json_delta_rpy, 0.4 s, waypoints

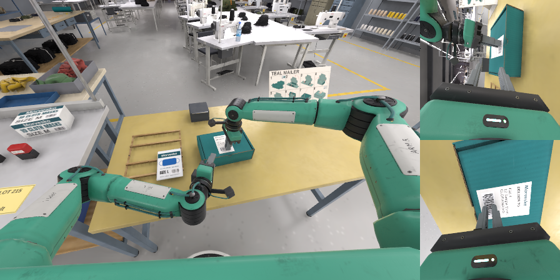R 610 -109 91, -2 8 -100, 98 21 0, 10. L 481 -28 153, 91 -31 -27, -27 6 -96, 41. Base. Camera 135 -4 638, 69 -3 -72, -4 -100 0

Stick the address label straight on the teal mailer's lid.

{"right": {"position": {"x": 8.4, "y": -38.7, "z": 67.8}, "rotation": {"roll": 0.2, "pitch": -0.1, "yaw": 0.0}, "grip": 0.41}, "left": {"position": {"x": -0.5, "y": 0.3, "z": 26.4}, "grip": 0.53}, "base": {"forward": 0.1, "left": -0.1, "turn_left": 0.0}}
